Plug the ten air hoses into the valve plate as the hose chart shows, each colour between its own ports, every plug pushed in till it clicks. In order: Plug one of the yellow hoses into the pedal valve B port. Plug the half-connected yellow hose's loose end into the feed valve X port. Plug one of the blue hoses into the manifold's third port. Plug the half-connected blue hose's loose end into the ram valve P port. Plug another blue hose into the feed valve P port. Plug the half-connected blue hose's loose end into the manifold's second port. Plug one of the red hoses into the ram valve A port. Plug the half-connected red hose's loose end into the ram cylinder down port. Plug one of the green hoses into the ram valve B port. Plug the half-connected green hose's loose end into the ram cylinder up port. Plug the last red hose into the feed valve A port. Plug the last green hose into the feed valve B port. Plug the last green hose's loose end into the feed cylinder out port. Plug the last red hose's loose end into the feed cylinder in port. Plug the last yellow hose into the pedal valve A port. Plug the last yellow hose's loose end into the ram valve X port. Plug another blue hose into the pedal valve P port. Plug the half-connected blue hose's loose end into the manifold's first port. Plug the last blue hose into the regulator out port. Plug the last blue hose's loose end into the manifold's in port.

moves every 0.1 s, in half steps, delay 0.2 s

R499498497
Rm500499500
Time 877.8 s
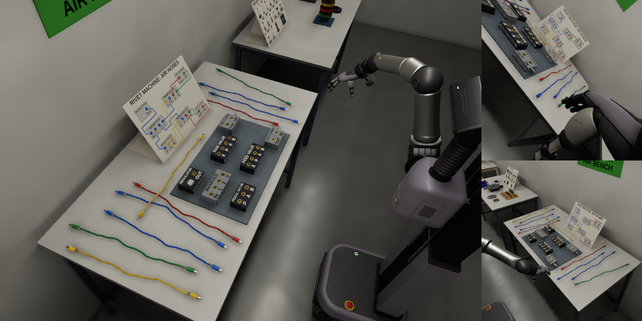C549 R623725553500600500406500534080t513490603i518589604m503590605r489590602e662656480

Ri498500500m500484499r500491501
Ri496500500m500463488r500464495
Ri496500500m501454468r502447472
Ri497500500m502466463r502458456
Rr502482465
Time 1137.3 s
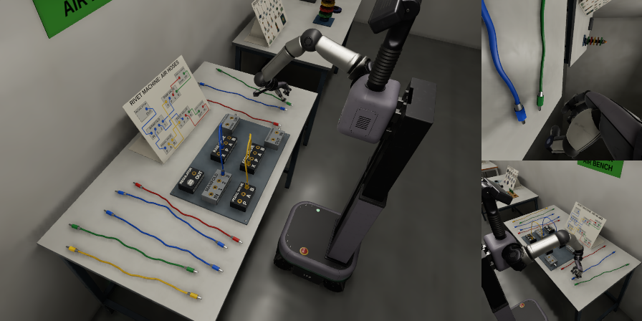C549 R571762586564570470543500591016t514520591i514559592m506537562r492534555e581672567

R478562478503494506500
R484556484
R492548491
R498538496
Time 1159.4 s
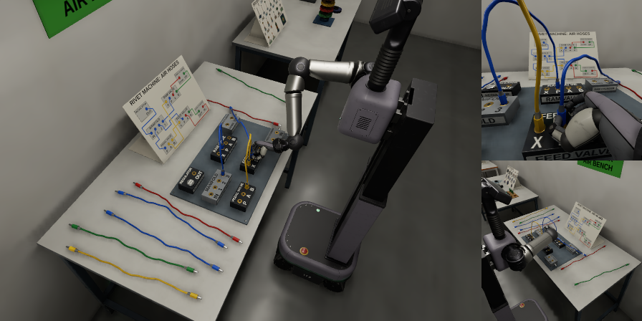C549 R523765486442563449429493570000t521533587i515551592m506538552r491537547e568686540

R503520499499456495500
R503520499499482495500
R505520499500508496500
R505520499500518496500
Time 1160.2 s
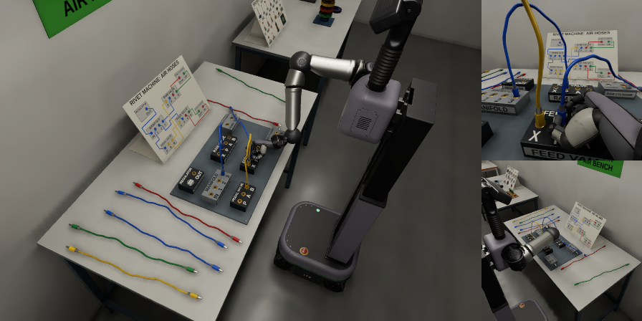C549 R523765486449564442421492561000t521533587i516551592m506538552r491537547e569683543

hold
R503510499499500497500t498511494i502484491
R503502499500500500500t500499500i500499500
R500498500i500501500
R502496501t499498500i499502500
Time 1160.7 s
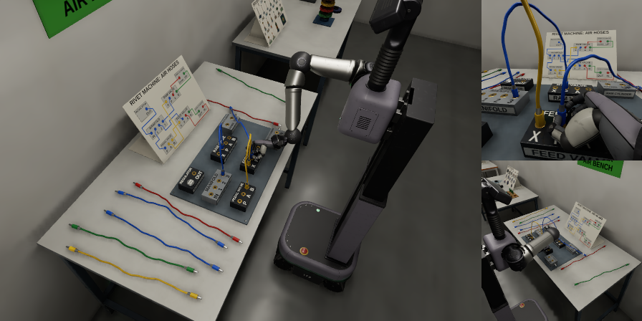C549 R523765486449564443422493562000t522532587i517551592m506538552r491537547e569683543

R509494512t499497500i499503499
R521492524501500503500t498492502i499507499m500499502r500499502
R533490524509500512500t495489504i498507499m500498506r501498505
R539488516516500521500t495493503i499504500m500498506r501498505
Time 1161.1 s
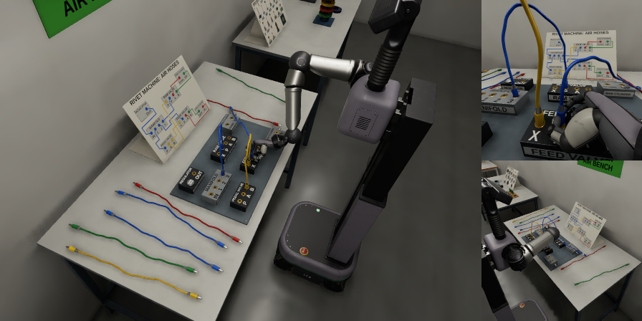C549 R524765487449564443422493562005t521529587i515554592m506538553r491537547e569682544

R542486504520500525500t495497501m500499506r500498505
R536488498521500524500m500500504r500499504
R525492496513500517500i500499500
Rt499499500m500501502
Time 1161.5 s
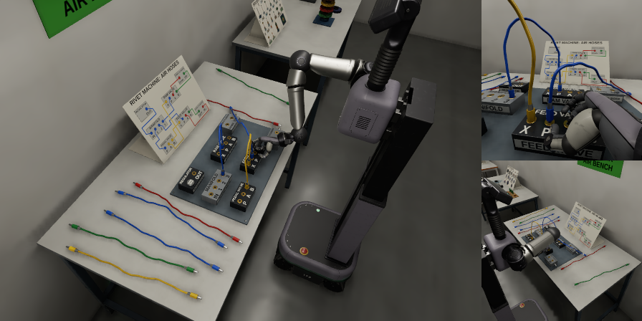C549 R530763490442563448423479561015t515521590i514560592m506536560r492534553e569683542

R504500500502500504500
hold
hold
hold
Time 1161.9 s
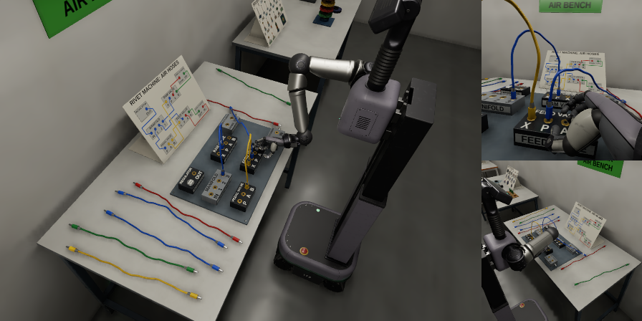C549 R532762490438561451425472559015t514520590i514559592m506537562r492534555e568684541

hold
hold
R501500498
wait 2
R492500498497500489500
R482500499493500480500
R475498499489502471500
R474496501488502470500
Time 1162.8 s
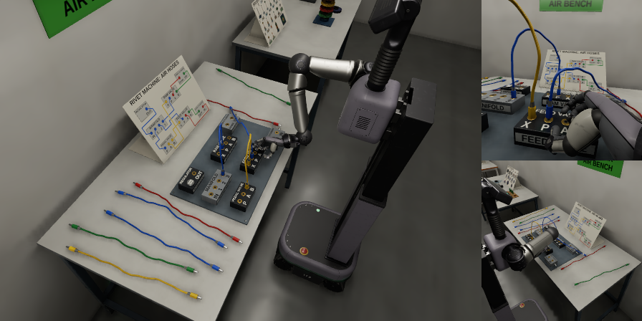C549 R531762490441564450423476560015t514520590i514559592m506537562r492534555e569683542

R474496501487502467500
R475496499488500470500
R476500490491500479500
R477504480
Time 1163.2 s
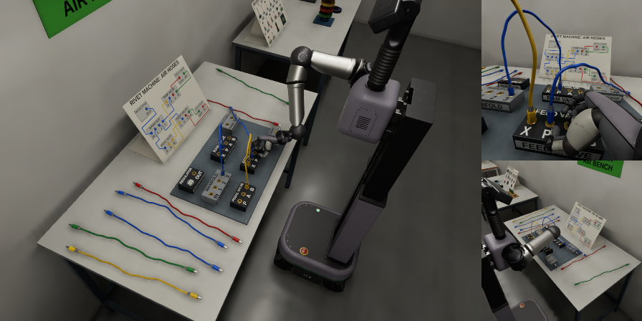C549 R527762490453569446421495562015t514520590i514559592m506537562r492534555e570678546

R481504477
R488502481
R493500489
hold
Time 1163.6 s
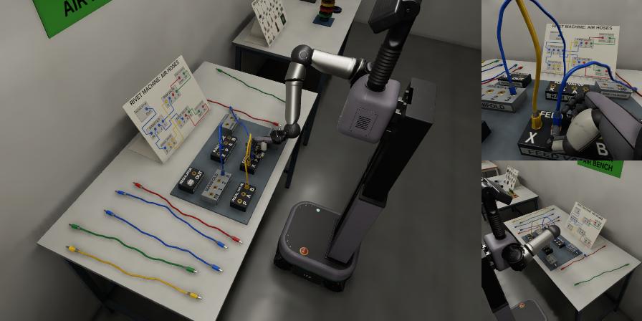C549 R524763487456570444421500562015t514520590i514559592m506537562r492534555e570678545

hold
hold
Rt500504500i500496500
Rt500505500i500495500
Ri501495500
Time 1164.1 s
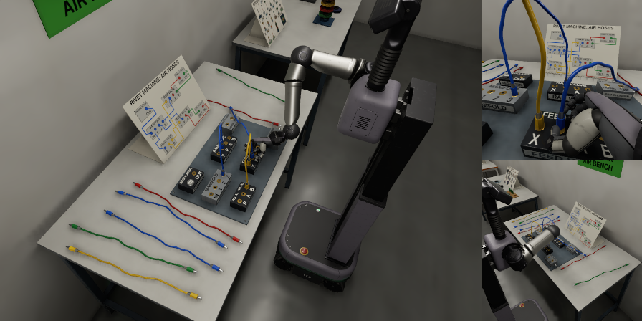C549 R523763486456570444421500562014t514520590i514558592m506537562r492534555e570678544

Ri501495500
Rt500502500i500495500
Ri500495500
Rt500503500i500495500
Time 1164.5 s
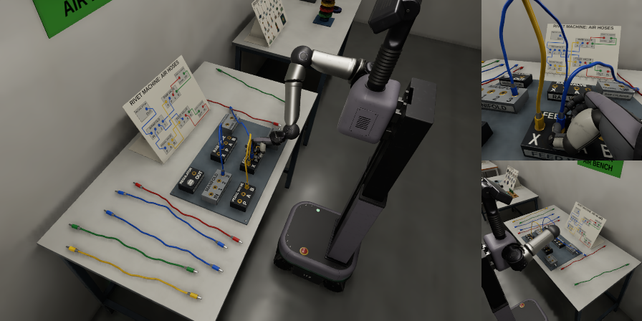C549 R523763486456570444421500562006t514525590i515551592m506537562r492534555e570678544

Rt500503500i500501500
Rt500499500i500499499
Rt501509495i502489493m500500499r500500499
Rt503519488i505480485m500500497r500500498
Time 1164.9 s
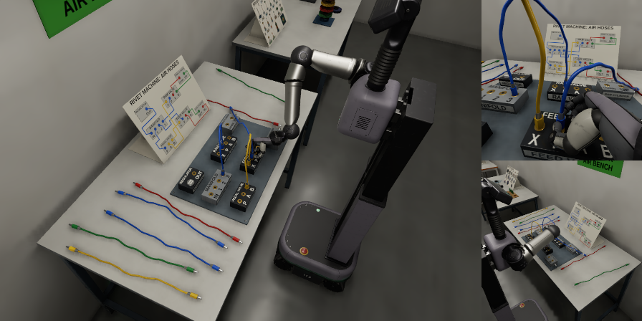C549 R523763486456570444421500562004t514526591i515550592m506537562r492534555e570678544

Rt504525482i506476480
Rm500500497r500500498
Rt504526482i506475480m500500497r500500498
Ri506475479r500500498
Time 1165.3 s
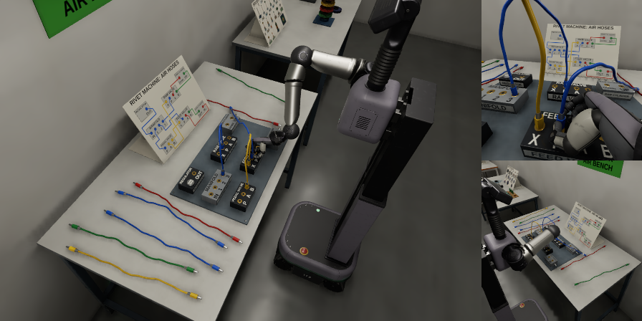C549 R523763486456570444421500562003t514528590i515549592m506537559r492534553e570678544

Rt504525481i506475478m500500497r500500498
hold
Rm500500498r500500498
Rm500500498r500500498
R501502498
R503506499503500502500
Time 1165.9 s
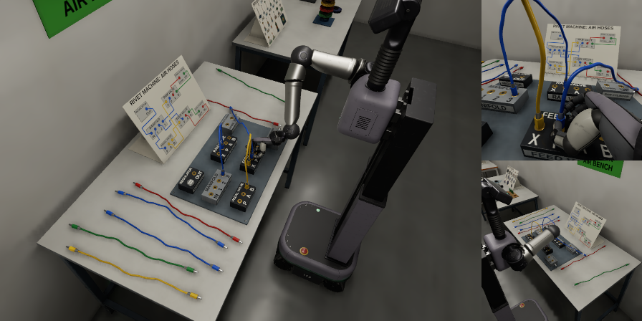C549 R523763486456570444421500562002t515528591i515549592m506537554r492534549e570678544

R503508499m500501499r500501499
R503508499503500502500
hold
hold
Rr500501499
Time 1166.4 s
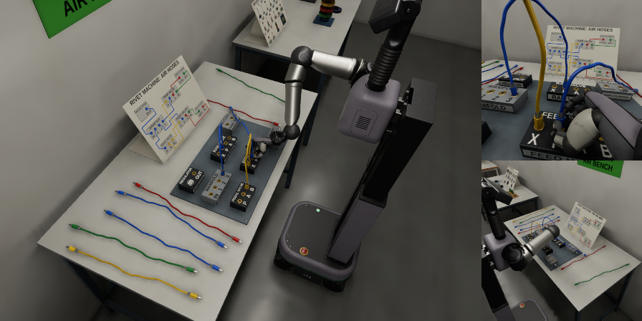C549 R523763487455571445421497562003t516528591i516549592m506538553r492535548e569678544

hold
R504508498500502500500
R505516499500516500500
R505524499500530500500
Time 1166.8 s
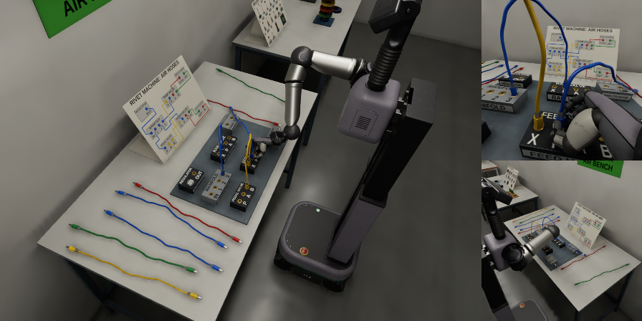C549 R523763487455571445421497562003t516528591i516549592m506538553r492536547e569678544

R506526497499542497500
R506522497499548497500
R505518496499550497500
R505516496501544498500e497558482
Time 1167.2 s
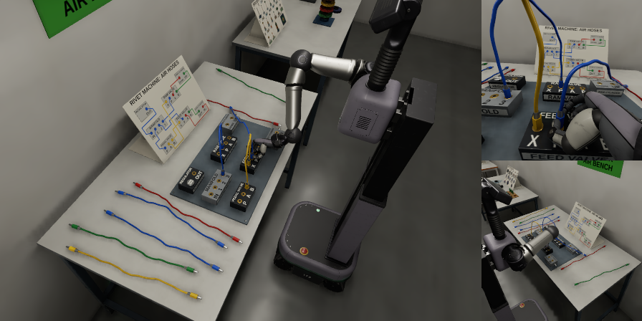C549 R523764487444570455435497576002t519528590i516549592m506538553r492536547e568683539

R505514496501518498500e500544507
R504514498499488497500
R503512499499464497500
R503508499499456497500
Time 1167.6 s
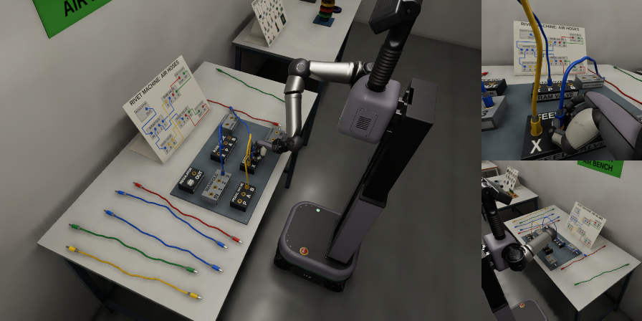C549 R523765487438570465448497586002t519528590i516549592m506538553r492536547e568689539

R503508499501466498500
hold
hold
hold
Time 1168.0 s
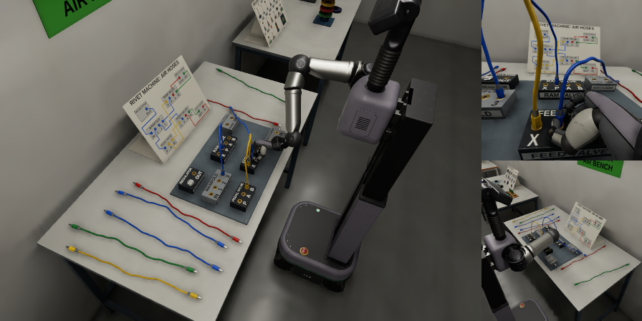C549 R523766487447570453431497573002t519528590i515549592m506538553r492536547e569685543

hold
R502514497499484497500
R501520498499472497500
R501522498501472498500
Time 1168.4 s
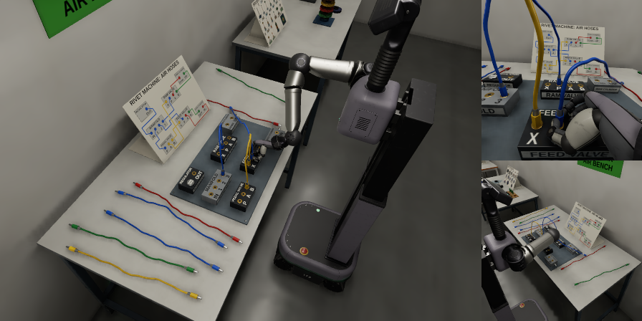C549 R523766487448570452430497571002t519528590i515549591m506538553r492536547e569685543

hold
R504520498
Rt499525481i506475481
hold
